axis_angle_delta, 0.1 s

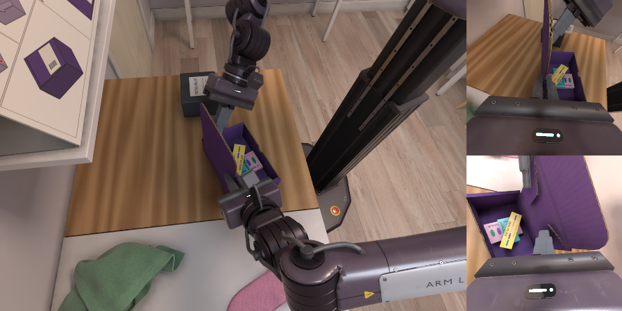R 413 -64 159, 57 39 -72, 82 -26 50, 0. L 433 55 148, -4 -82 -57, -100 5 0, 6. Base. Camera 548 241 668, -24 -40 -88, -89 46 4

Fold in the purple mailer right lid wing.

right position: 0.4 0.0 0.0; rotation: 0.77 -0.34 0.54 0.1
left position: -0.1 -0.1 -0.1; rotation: 0.21 0.27 -0.94 0.4; gripper: 0.0
base: 0.0 0.0 0.0
